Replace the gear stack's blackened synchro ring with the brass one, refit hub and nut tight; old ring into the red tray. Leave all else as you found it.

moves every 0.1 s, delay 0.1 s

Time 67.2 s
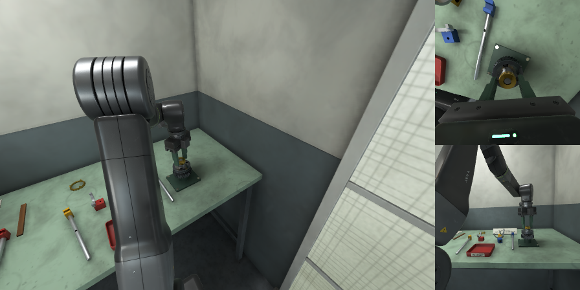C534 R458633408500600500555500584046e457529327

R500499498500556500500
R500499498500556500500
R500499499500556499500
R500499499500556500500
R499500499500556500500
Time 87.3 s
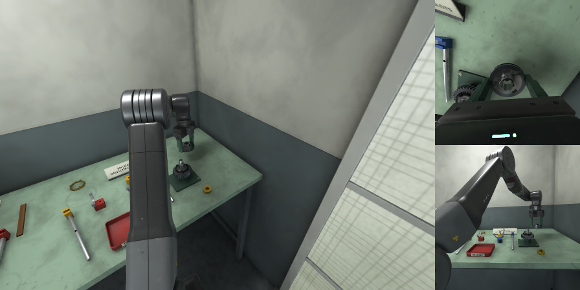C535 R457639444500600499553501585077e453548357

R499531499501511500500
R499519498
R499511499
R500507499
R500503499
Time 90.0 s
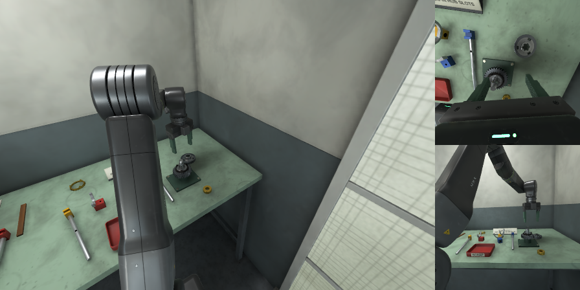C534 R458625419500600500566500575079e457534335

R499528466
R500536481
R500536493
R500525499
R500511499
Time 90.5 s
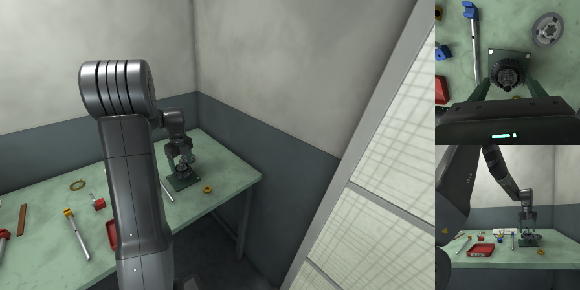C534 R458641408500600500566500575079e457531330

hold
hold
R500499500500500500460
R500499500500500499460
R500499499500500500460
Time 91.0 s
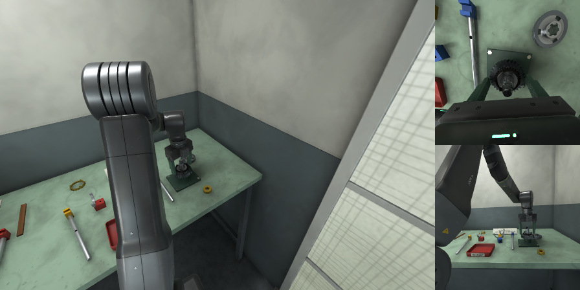C534 R458643408500600500566500575079e457532332

R499499498500500500500
R500499498500500500460
R500499499500500500460
R500499499500500500490
R500499499500500500490
R500499499500500500490
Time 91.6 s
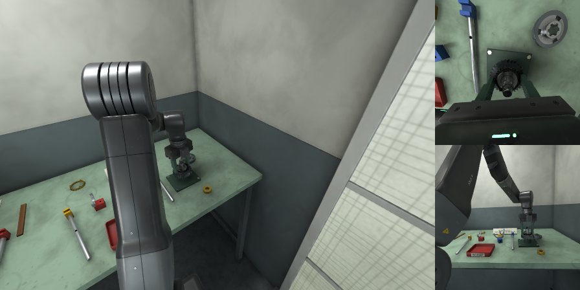C534 R458643408500600499566500575057e456532332

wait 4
R500489498
R500477498
R500462499
R498456497
R491463482
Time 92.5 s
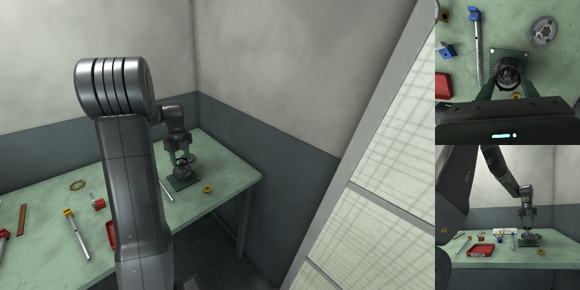C534 R458632408500600500566500575057e457529328

R482476466
R476489456
R474496452500500500500
R474499451
R474499450
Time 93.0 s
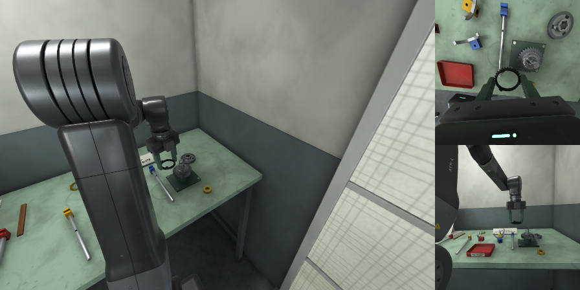C534 R447623389500600500566500575057e457522310

R474500450
R474500451
R474500451
R474501451
R474506452
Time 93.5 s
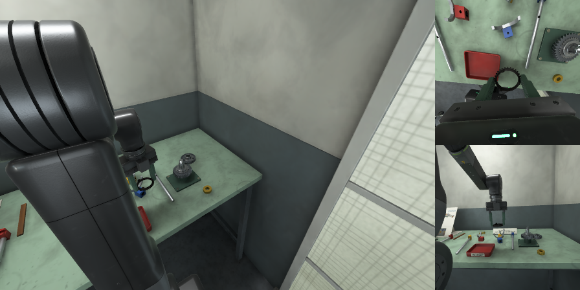C534 R434623363501600500566499575057e460517290

R475514455
R479528463
R484537472
R491537483
R496530492
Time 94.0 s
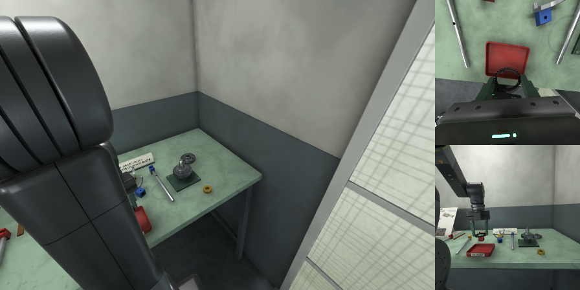C534 R423636343501600500566500575057e461517284

R499517498
hold
hold
hold
hold
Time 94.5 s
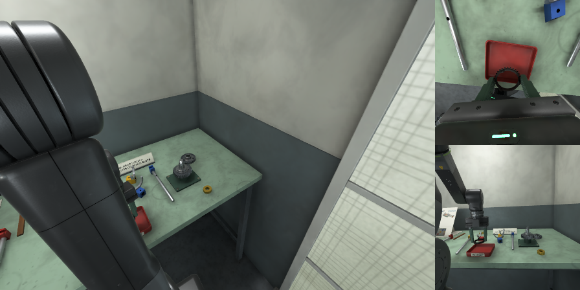C534 R422642342500600500566500575057e456517288

hold
hold
R501500501
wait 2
R500500500
hold
R498509503
R496525508
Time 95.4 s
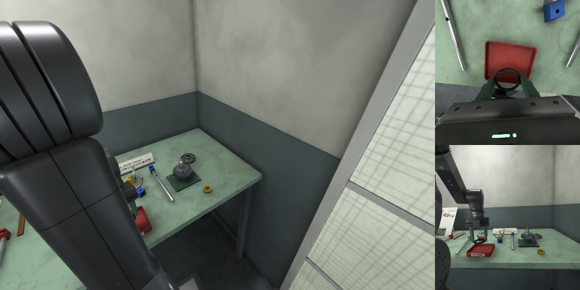C534 R422643343500600500566500575057e456517288

R496534510
R498531506
R499521501
R500513499
R501507499
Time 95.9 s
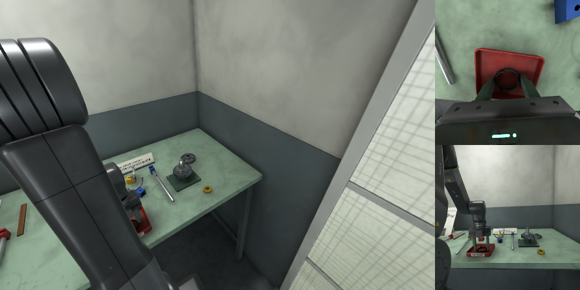C534 R421657346500600500566500575057e445521300

R501503499
hold
hold
R500501500500500500511
hold
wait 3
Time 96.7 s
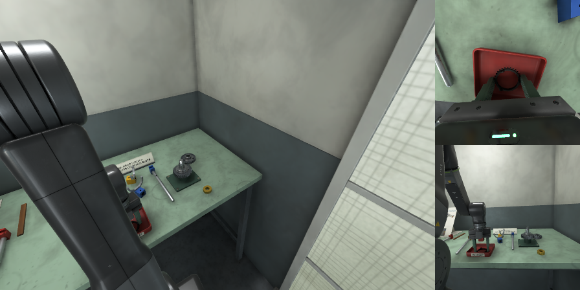C534 R421658346500600500566500575057e443522301

hold
hold
hold
R501488499
R500474500500500500512
R499460501
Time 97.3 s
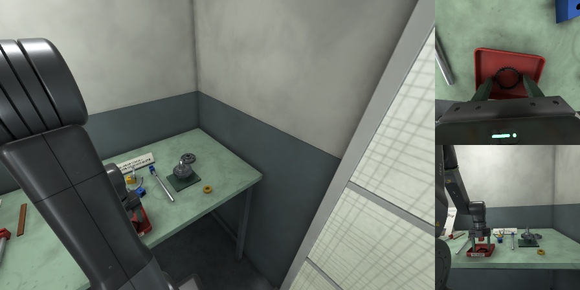C534 R421655346500600500566500575068e445521300

R496452502
R491448506
R484451511
R473461518
R463472523
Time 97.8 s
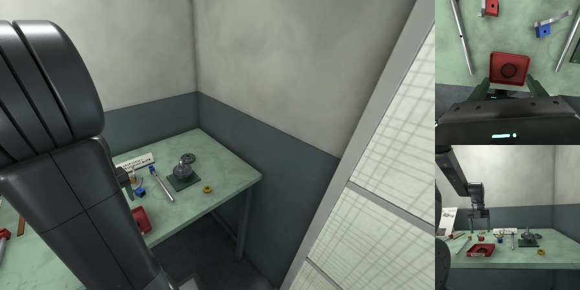C534 R415630349500600500566500575080e457517288

R457486528
R455496530
R454500531
R454500530
R454500530
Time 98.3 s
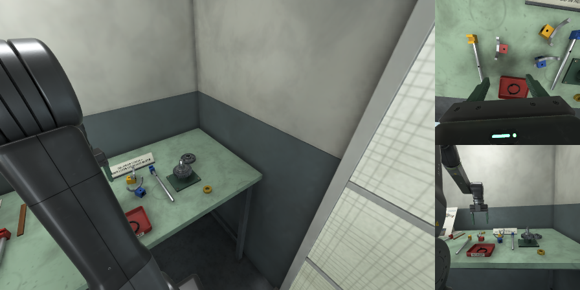C534 R392625365501600500566500575080e443521299

R454500530
R454500530
R455500529
R455500529
R455500530
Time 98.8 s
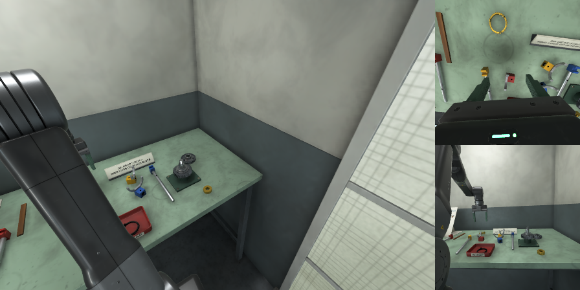C534 R368625381501600499566500575080e425532313

R455503530
R457508528
R463521524
R471532519
R483534512
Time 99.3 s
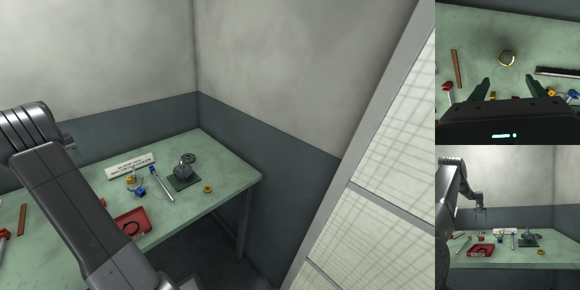C534 R346632395501600499566500575080e406550326

R493528505
R500515500
R501505499
hold
hold
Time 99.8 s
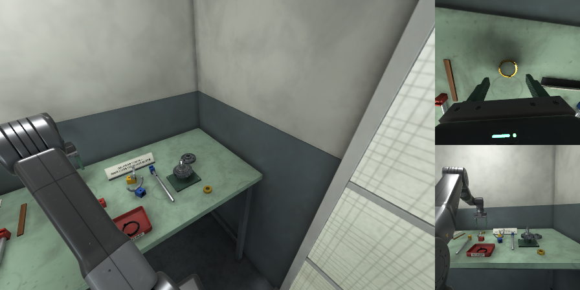C535 R340638399500600500567500574080e398555331

hold
hold
R503498499
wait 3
R500507501
R500515501
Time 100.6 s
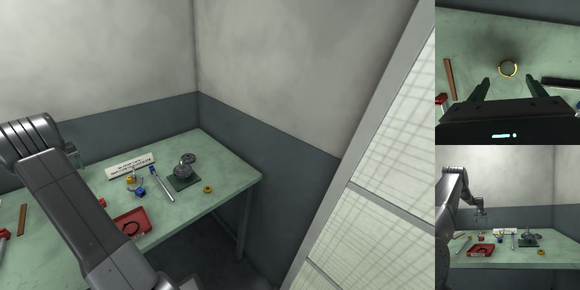C534 R343641397500600500566500575080e401557330

R501526501
R501532500
R501530500
R501524499
R501513500
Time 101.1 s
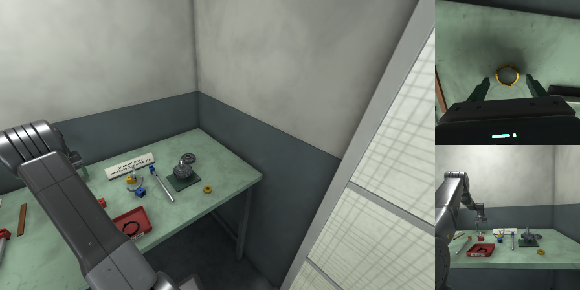C535 R340652399500600500567500574080e396559333

R501507500
hold
R501500499
R501499499500500500460
R501499499500500500460
R501499500500500500460
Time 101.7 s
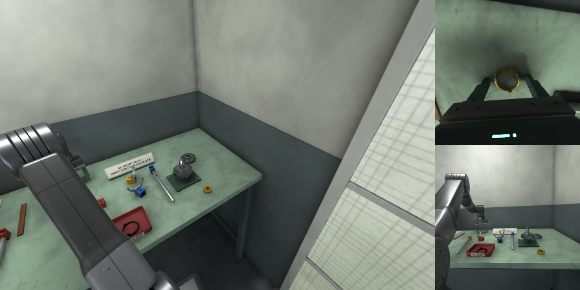C535 R340656399500600500567500574080e395561334

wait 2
R501499499500500500460
R501499499500500500490
R501499499500500500490
R501499500500500501490
hold
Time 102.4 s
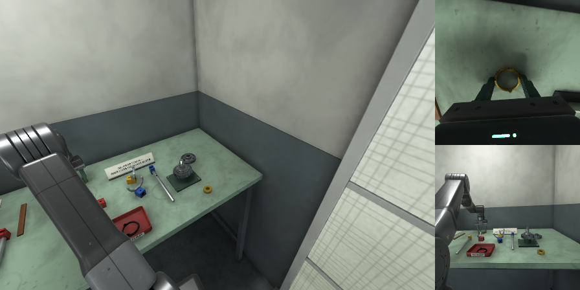C535 R340656399501600500567500574057e395561334

hold
hold
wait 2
R501494499
R501487499
R502471500501504500500
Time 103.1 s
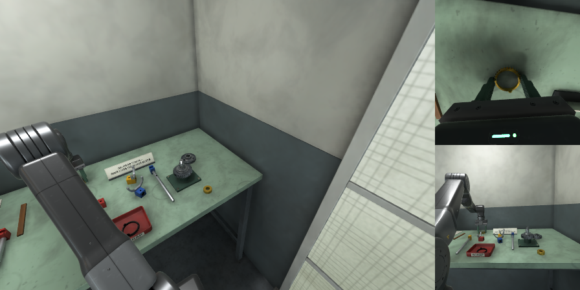C535 R340655399500600500567500574057e395560334

R503457500500508500500
R507446500500510500500
R512445501500510500500
R520447502500510500500
R530453502500510500500
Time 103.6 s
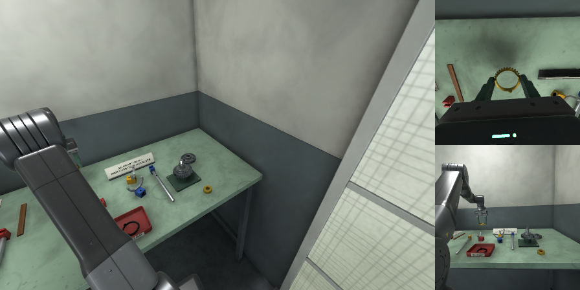C535 R344631399500600500577500564057e401552330

R542467503500510500500
R551481504500509499500
R556493505499509499500
R557498505500510500500
R558499504500510500500
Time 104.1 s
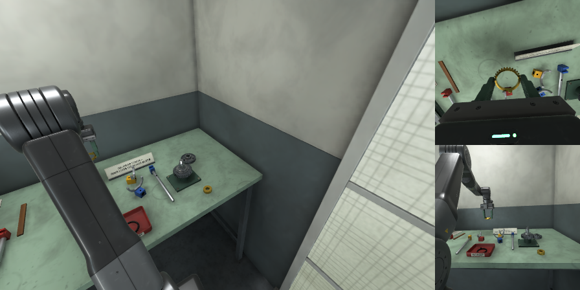C534 R370622400500600500587500549057e418542326

R558498504500510500500
R557499504500510500500
R557499504500510499500
R557499504500510499500
R557499505500510500500
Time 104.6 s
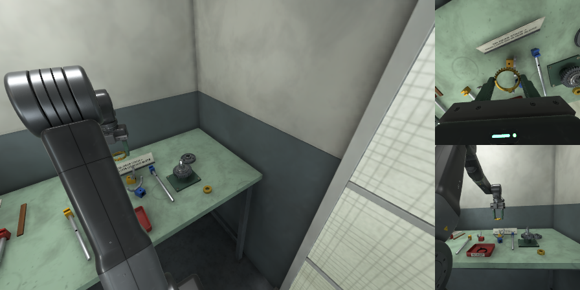C534 R400622403500600500595500532057e434532323

R557499505500510500500
R557499504500509499500
R556499504500509499500
R556499504500510500500
R557499504500510500500
